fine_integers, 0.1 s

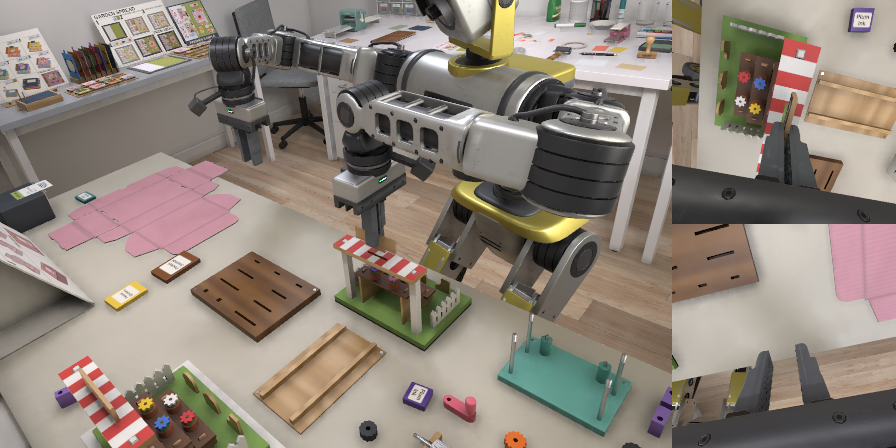R 379 -289 198, 0 0 -100, 24 -97 0, 25. L 341 87 175, 1 0 -100, 97 24 1, 3. Base. Camera 695 629 617, -40 -74 -54, -84 53 -12
37910,-28944,19754,31148,3793,51,2469,34111,8740,17483,19302,24714,109,293,0,0,0

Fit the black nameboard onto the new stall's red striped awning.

37921,-28963,19728,31140,3794,46,2469,34020,8914,16674,19315,24748,94,0,15,4,-3
